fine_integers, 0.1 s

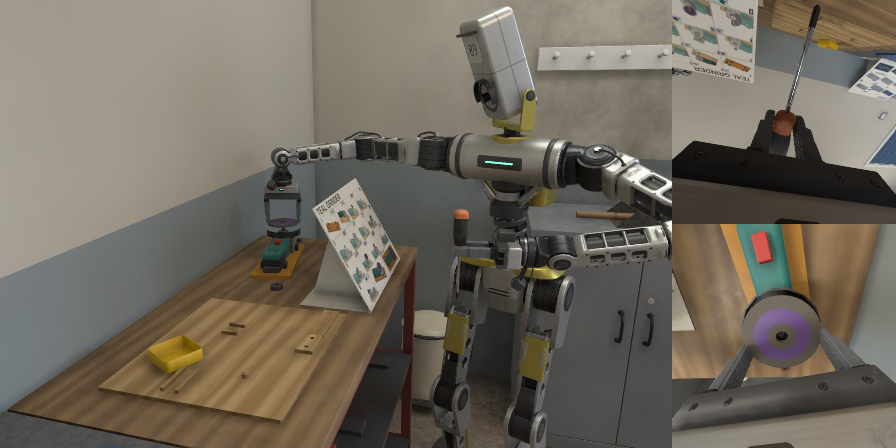R 206 -698 117, 0 0 -100, 57 -82 0, 92. L 409 46 215, 50 -87 0, 87 50 0, 26. Base. Camera 1433 539 584, -74 -61 -27, -63 77 -1
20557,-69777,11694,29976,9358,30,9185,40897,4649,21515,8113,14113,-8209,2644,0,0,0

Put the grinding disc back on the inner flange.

20551,-69787,11492,30017,9368,169,8182,40886,4640,21533,8128,14106,-8225,73,1,0,1
